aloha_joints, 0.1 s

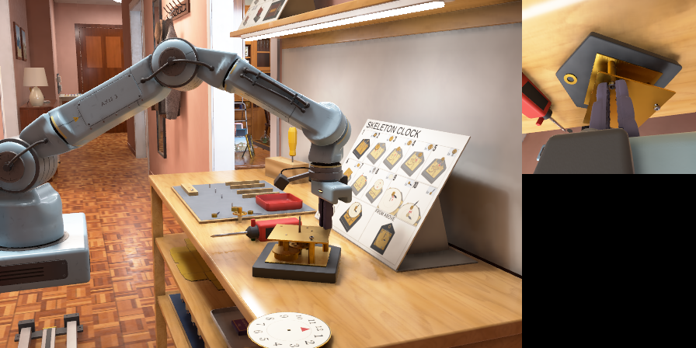R joints 22 54 -9 65 -12 72 -51, 645 -294 88, 0 -1 -100, -1 -100 1, 8. Torso joints 503. Base. Camera 171 -1254 387, 32 93 -19, 94 -33 0
[0.393, 0.947, -0.149, 1.130, -0.218, 1.258, -0.883, 0.11, 0.503, 0.000, 0.000, 0.000]

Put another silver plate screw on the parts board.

[0.393, 0.933, -0.151, 1.125, -0.225, 1.279, -0.890, 0.00, 0.503, 0.000, 0.000, 0.000]
